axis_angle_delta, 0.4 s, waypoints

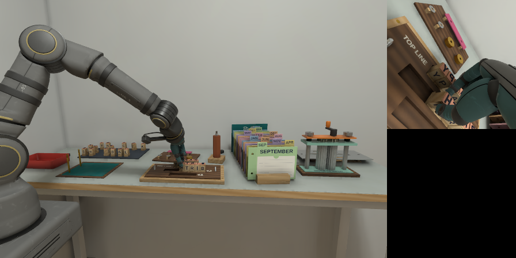R 372 -347 44, 4 -18 -98, 100 -2 4, 6, tips 13 26 104, 13 53 105, 5 38 54. Base. Camera -308 -474 292, 98 12 -18, 12 -99 -2

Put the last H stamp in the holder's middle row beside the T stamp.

position: 0.3 0.0 -0.3; rotation: -0.05 1.00 0.01 3.3; gripper: 0.0; thumb: 0.1 0.5 -0.2; index: 0.1 -0.5 -0.1; middle: 0.0 -0.1 0.1
base: 0.0 0.0 0.0
